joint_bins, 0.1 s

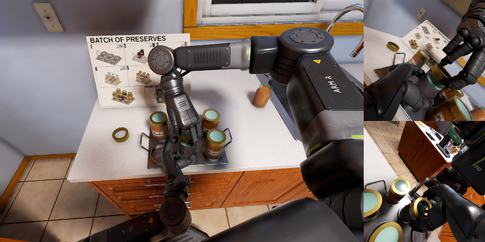R joints 94 32 -100 95 123 -103 -124, 352 -151 139, 0 0 -100, -99 -14 0, 54, tips 15 11 125, 25 81 125, 7 81 125, -10 43 56, -22 42 51. L joints 25 9 -86 108 -52 -74 160, 349 -147 69, 55 -81 -21, -83 -56 0, 59, tips 15 -10 125, 24 -84 125, 7 -84 125, -10 -43 56, -22 -41 51. Torso joints 388. Base. Head -20 50. Camera 64 -28 566, 61 -22 -76, -34 -94 0

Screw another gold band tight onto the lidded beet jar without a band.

127 125 127 128 124 126 124 106 128 128 128 128 128 128 128 128 128 128 128 128 128 128 128 128 128 128 128 128 128 128 117 128 128 128 128 128 128 128 128 128 128 128 128 128 128 128 128 128 128 128 128 128
